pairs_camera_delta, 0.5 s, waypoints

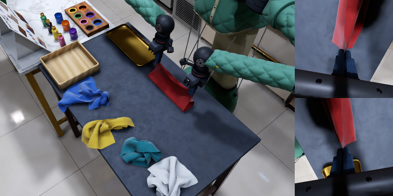R 53 -190 1362, -12 65 75, -78 41 -47, 2. L 204 -28 1246, -11 65 75, 78 -41 47, 2. Base. Camera 1104, 0 -58 -81

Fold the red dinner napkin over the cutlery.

R: position x=+32 y=-3 z=+37 rotation rx=+0.6 ry=+0.5 rz=-0.3 grip=+1 | L: position x=+33 y=-3 z=+36 rotation rx=+0.6 ry=+0.4 rz=-0.3 grip=+1
